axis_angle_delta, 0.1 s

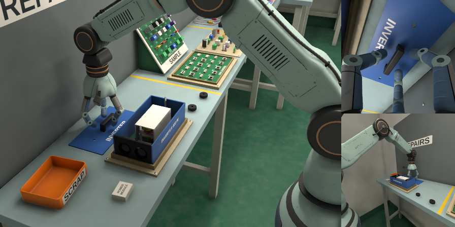R 561 -21 32, 0 0 -100, 100 0 0, 46, tips 0 -31 147, 26 16 146, -26 16 146. Base. Camera 48 700 613, 33 -77 -54, -92 -39 0

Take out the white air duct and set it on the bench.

position: 0.1 0.0 1.0; gripper: 4.6; thumb: 0.0 0.0 0.0; index: 0.0 0.0 0.0; middle: -0.1 0.1 0.0
base: 0.0 0.0 0.0
